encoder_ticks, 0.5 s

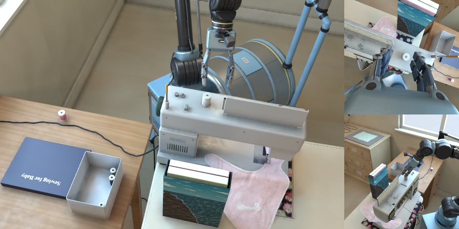R joints -71 -28 71 -9 64 -160, 422 363 414, 27 37 -89, 80 -60 -1, 62. Camera 1026 983 1301, -36 -51 -78, -84 54 3
1236,1730,2858,1941,2775,231,62

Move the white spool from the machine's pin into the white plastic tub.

1291,1742,2877,1962,2798,200,59
